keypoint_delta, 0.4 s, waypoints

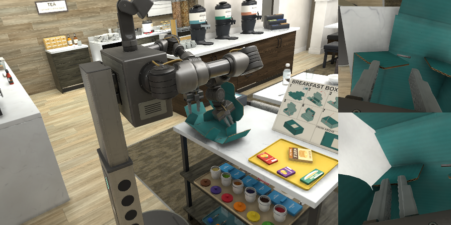R 267 636 1213, 39 90 18, -83 43 -36, 11. L 91 620 1388, -1 100 0, 92 1 40, 44. Base. Camera 719, -4 41 91, 99 10 0

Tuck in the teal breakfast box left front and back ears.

R504503502502499499494502495 L523508511487499493519501506 B500500500
